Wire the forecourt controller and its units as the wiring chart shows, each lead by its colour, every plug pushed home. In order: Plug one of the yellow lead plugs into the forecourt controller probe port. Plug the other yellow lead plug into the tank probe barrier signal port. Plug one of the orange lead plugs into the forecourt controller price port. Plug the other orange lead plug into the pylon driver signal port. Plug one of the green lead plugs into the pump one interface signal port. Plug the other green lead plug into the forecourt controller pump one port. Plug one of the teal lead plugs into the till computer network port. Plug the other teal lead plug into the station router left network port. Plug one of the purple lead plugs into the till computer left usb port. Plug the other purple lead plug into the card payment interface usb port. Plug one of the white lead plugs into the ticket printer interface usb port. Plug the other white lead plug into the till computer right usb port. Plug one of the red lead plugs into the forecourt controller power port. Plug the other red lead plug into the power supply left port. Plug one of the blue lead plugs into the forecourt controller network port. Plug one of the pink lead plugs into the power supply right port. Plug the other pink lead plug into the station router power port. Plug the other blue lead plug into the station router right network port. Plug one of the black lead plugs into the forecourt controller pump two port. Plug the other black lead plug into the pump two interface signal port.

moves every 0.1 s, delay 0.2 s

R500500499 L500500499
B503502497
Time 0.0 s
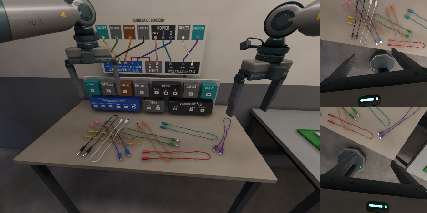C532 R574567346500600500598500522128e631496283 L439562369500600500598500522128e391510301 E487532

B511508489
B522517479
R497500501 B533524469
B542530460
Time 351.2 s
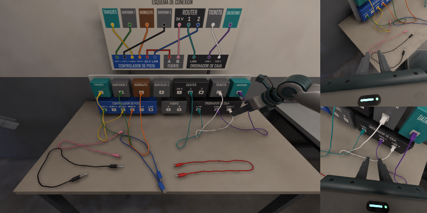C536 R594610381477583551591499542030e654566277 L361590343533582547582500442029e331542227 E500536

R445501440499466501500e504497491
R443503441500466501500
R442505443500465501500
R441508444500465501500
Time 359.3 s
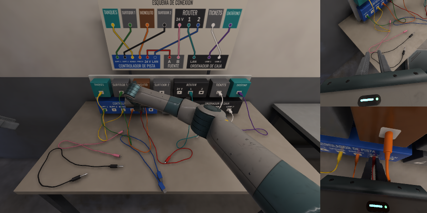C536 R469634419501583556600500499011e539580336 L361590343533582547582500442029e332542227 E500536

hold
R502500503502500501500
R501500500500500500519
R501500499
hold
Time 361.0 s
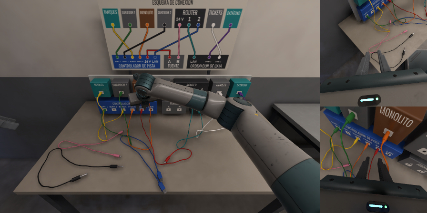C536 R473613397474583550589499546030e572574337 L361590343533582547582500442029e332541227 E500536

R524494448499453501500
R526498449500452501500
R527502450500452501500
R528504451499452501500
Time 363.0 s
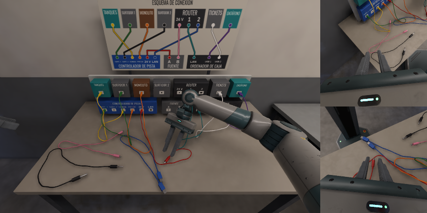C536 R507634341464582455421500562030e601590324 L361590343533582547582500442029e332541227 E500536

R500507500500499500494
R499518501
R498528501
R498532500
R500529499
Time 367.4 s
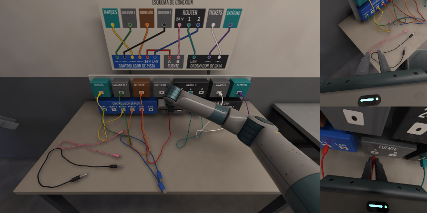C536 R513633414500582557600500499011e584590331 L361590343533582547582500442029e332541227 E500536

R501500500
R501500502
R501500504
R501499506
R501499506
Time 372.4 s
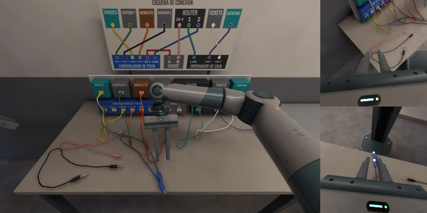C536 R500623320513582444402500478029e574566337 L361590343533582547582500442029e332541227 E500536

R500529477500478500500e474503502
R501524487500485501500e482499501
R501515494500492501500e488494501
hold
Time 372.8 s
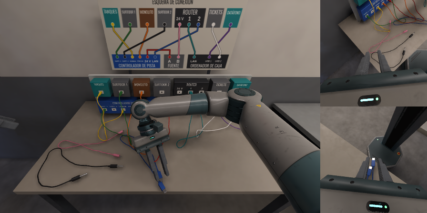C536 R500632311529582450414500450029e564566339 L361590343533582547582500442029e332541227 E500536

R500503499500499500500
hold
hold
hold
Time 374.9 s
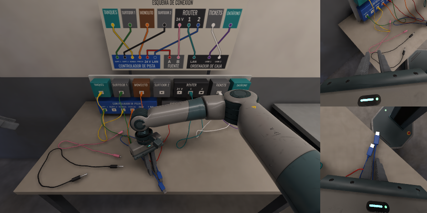C536 R490648326514597478415500447012e564567339 L361590343533582547582500442029e332542227 E500536

R501501499500500500488
hold
hold
hold
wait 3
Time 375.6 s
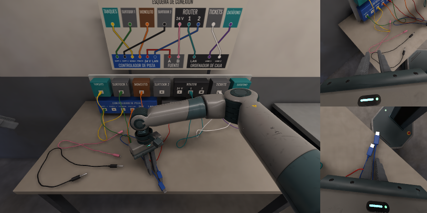C536 R490647326514597478415500447012e564566339 L361589343533582547582500442029e332541227 E500536

hold
hold
hold
R502497505
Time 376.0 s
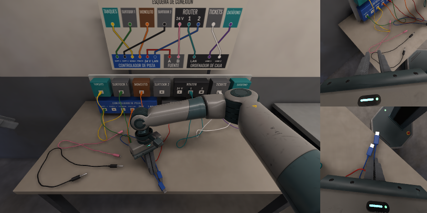C536 R490647326514597478415500447003e564566339 L361589343533582547582500442029e332541227 E500536

R503492511
R512485516
R522481518
R534481517
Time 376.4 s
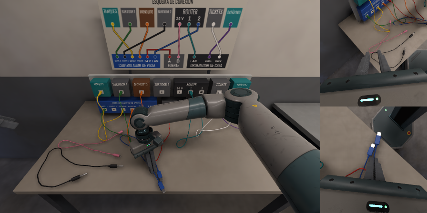C536 R490646328514596478415500447003e565565339 L361589343533582547582500442029e332541227 E500536

R542484515
R547489512
R548494510e542493492
R548501509e543497490
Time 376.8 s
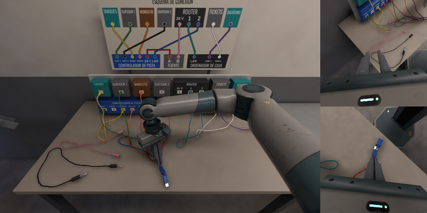C536 R499640334513597478415500447003e573562338 L361589343533582547582500442029e332541227 E500536

R547507508e540499489 Le500498501
R541515506
R532518504
R520517502
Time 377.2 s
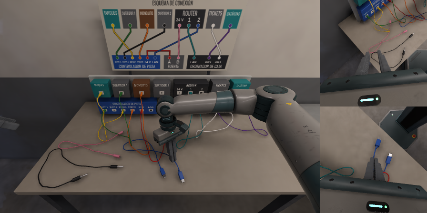C536 R515641337513597478415500447003e588562335 L361591343533582547582500442029e332541227 E500536

R512515500500500500523
R505510500
hold
hold
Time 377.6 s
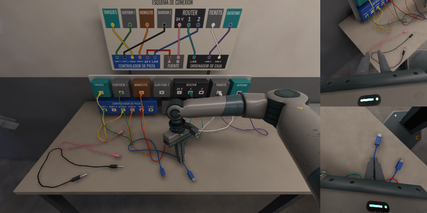C536 R523647338514596478415500447023e595565332 L361590343533582547582500442029e332541227 E500536

R501501499
hold
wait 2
R505489496501500500504 L513501498
R511478494500502500500 L528504496500502500500
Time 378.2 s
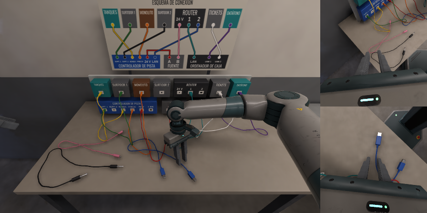C536 R524648338514597478415500447026e595565332 L361590343533582547582500442029e332541227 E500536

R524467493499511499500 L549507494500506500500
R537463494498520499500e541478483 L565509492500511500500
R548464497497529499500 L577511491500516500500
R553466499496535499500 L583512490500520500500
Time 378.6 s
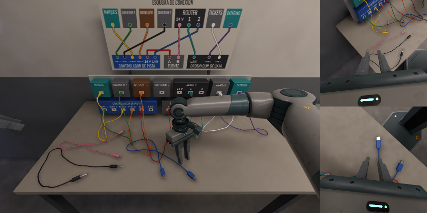C536 R528640337513596477412500452030e602560329 L371592342535582546580500440029e332543228 E500536

R554471499495539499500e556484465 L586512489500523499500
R552473500495540499500 L585512490500525499500
R550476500495541500500 L584512490500527499500
R548476501495542501500 L583512490500529500500e516564573
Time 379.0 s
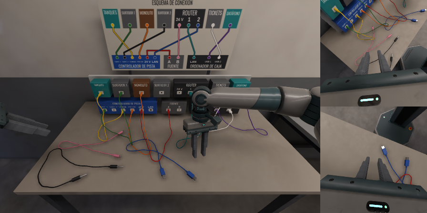C536 R545629336502595470400500491030e621554318 L398596339544582537564500423029e330557241 E500536

R547478501495543501500 L582513490500530500500
R546479502495543502500 L582513490500530500500
R545480501495543502500 L581513490500531500500
R545481502495543503500e539498449 L580512490500531500500
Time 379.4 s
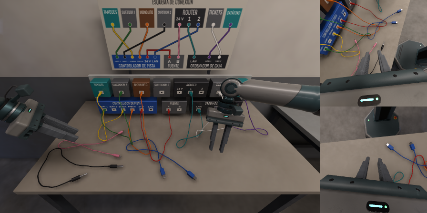C536 R561621337485593467408499539030e638552302 L425600335554582520535500406029e337578266 E500536

R545481501496543503500e536497447 L579512490500531500500
R544481502497543504500e534498444 L578513490500531500500
R544481501497543504500 L578514490500531500500
R545481502498543504500 L577514490500531500500
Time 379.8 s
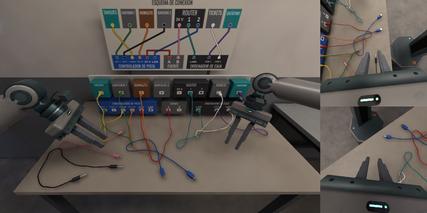C536 R576615337467591475438500579030e651552284 L452605332557582500500500400029e355591292 E500536

R545480502499543505500 L577514490500530500500
R546480502499543505500 L576515490500529500500
R546480502500543505500 L577515491501529499500
R547480502500543505500 L577517491501528499500
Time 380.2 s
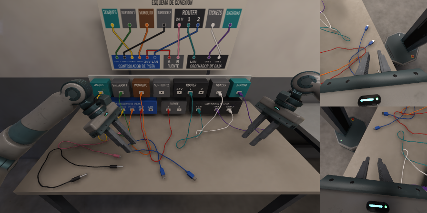C536 R589609338455589490478500598030e658553269 L475609329554582482469499405029e372596309 E500536

R549479502501543505500 L577518491501526499500
R551478502501543504500 L577521490501525500500
R554476503502542504500 L576524490501523500500
R556476503502540504500 L573528491501521500500
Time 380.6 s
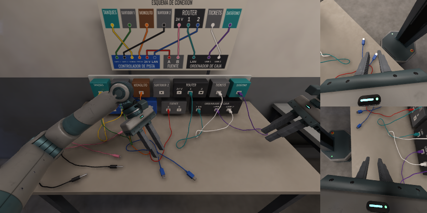C536 R607602339451586518534500594030e663556244 L504615326545582463436500423029e407601326 E500536

R553477503503535503500 L562533492501517499500
R548480502503529502500e501507472 L548536494501513499500
R537483501502521501500e500506482 L530534496501509499500
R527487501501514501500e500505489 L515529498501506500500
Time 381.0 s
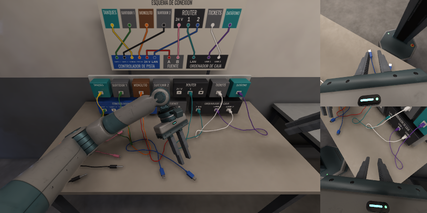C536 R626594341461583540572500570030e664558231 L527625323534582453419499441029e432603330 E500536

R515492500e500502495 L505518499
Re500501498
R501499499
hold
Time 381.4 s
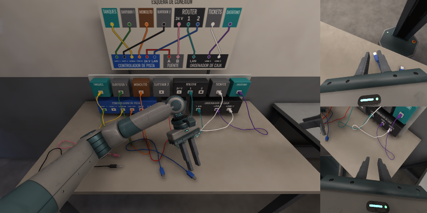C536 R635589341467582547582500557030e664558228 L533633322530582451415500447029e437605329 E500536

hold
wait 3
R497499499 L498500500
L497500500
hold
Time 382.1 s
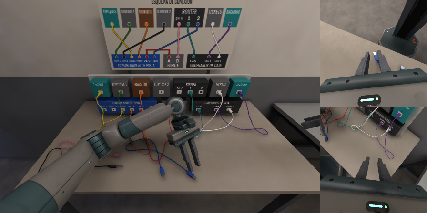C536 R635589341467582547582500557030e664558228 L533633323530582452415500447029e437605329 E500536

hold
hold
hold
L496512498500489499500
L494525497500480499500
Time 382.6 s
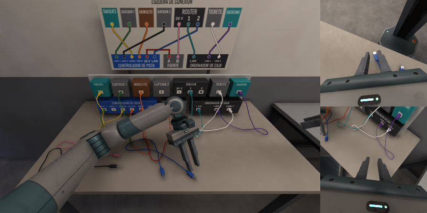C536 R635589341467582547582500557030e664558228 L533633323531582452415500447029e436605329 E500536

L493533497499480499500
L496531498
L498525499
L500519499500499500500
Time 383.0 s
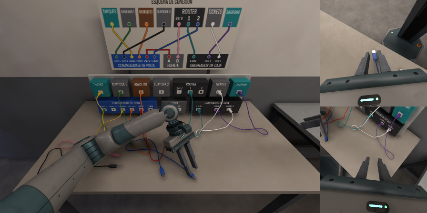C536 R635589341467582547582500557030e664558228 L531641322539582458426500432029e428613324 E500536

L499511499
L499505499501500500471
hold
hold
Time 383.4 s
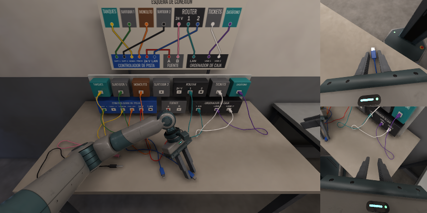C536 R635589341467582547582500557030e664558228 L531646322540581458428500431029e427615323 E500536

hold
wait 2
L498490502500499500500
L495478507500497500500
L491462516500490500500
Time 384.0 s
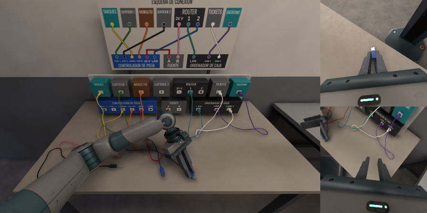C536 R635589341467582547582500557030e664558228 L531646322540582458428500431016e427615323 E500536

L486454525500482500500
L482453536500473500500
L479458543500467500500
L476466548500462500500
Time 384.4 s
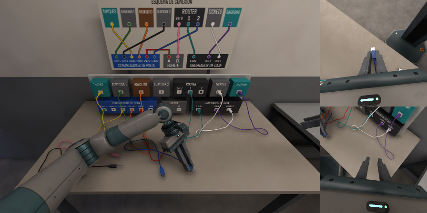C536 R635589341467582547582500557030e664558228 L528634328545582464438500422016e422609326 E500536

L473474549500460500500
L469482546500458499500
L464487543500458499500
L460491539500457500500
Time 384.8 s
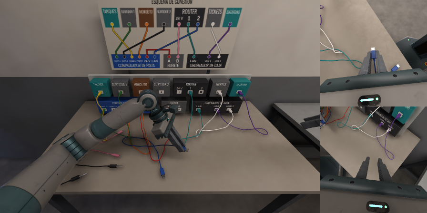C536 R635589341467582547582500557030e664558228 L521623344556582486476500403016e410605325 E500536

L457493536500457500500
L457496535500457500500
L457498535500457500500
L457499537500456500500
